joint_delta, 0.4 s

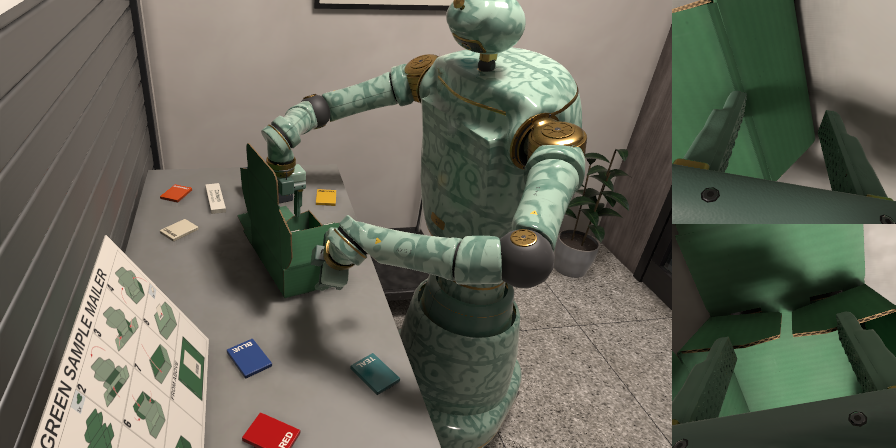R joints 75 30 -67 95 112 -125 10, 521 -149 82, 1 0 -100, -100 -4 -1, 74. L joints 87 45 -90 97 124 -61 34, 516 109 85, 0 -62 -79, 39 72 -57, 54. Torso joints 261. Base. Camera 887 953 790, -36 -76 -53, -92 40 5

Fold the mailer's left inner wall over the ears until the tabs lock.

R485498501493484508490501 L502495500494505494500512 T499 B500500500
